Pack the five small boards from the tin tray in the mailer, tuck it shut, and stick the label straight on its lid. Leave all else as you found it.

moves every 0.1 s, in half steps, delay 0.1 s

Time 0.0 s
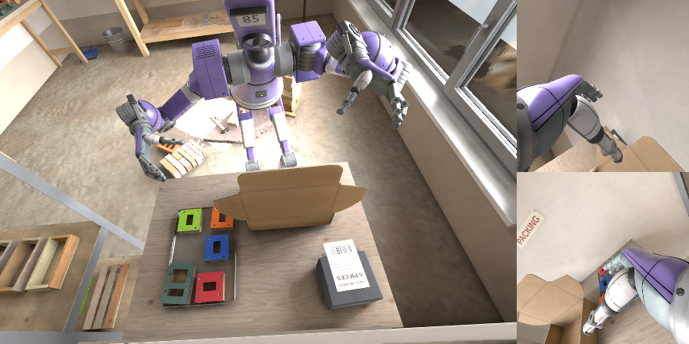C554 R422624355591525468464513408096t515488623i521606624m504606625r487607622e374663445 L551592351464539415409504541096t515512623i521394624m504394625r487393622e598622427

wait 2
R500496500 L500502500
R500492500e498490502 Le502498504
R500486500e498484504 Le502494508
R500484500e498480504 Le502492510
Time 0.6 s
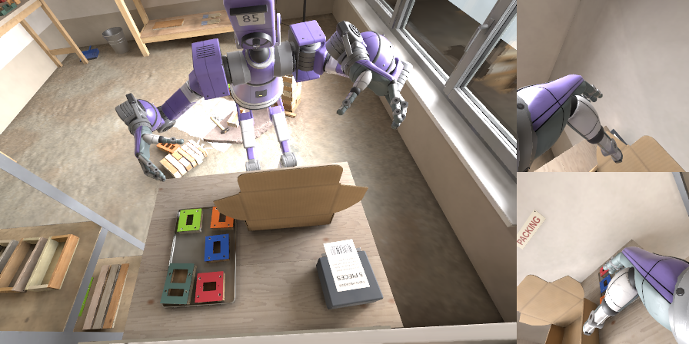C554 R422623355591525468464513408096t515488623i521606624m504606625r487607622e374662445 L551592351464539415409504541096t515512623i521394624m504394625r487393622e598622427

R500482500e498478504 Le502492510
R500478500e496476504 Le502490510
R500474500e496472504 Le505488512
R500472502e496468504 Le505486514
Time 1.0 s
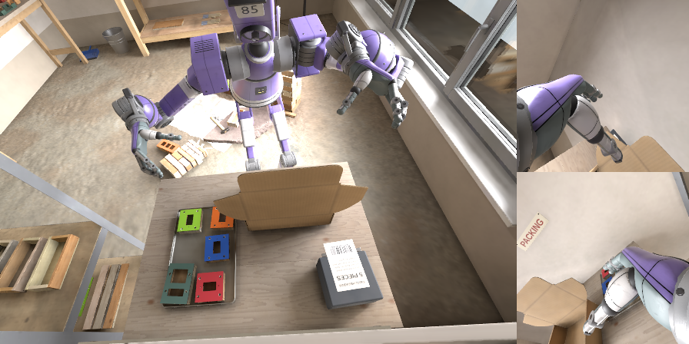C554 R422619355591525468464513408096t515488623i521606624m504606625r487607622e374657446 L551592351464539415409504541096t515512623i521394624m504394625r487393622e599620430

R500468500e498466504 L500502500e505484516
R500466500e498464502 Le505484516
R500462500e498460502 Le505482516
R500460500e496458502 Le505480518
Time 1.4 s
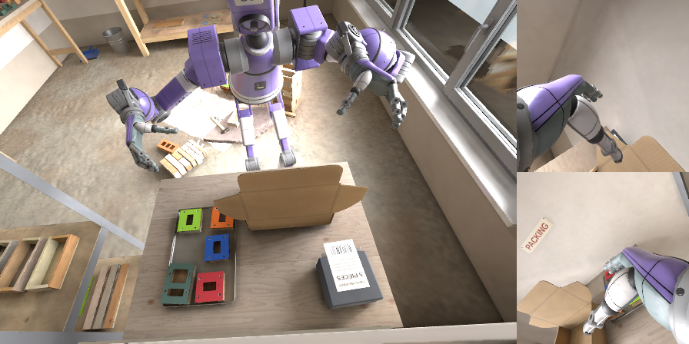C554 R421611356591525468464513408096t515488623i521606624m504606625r487607622e373650446 L551592351464539415409504541096t515512623i521394624m504394625r487393622e600617433

R500458500e496456502 Le505478518
R500458500e496456502 Le503480518
R500454500e496454502 Le503478518
R500454500e496454502 Le503476518
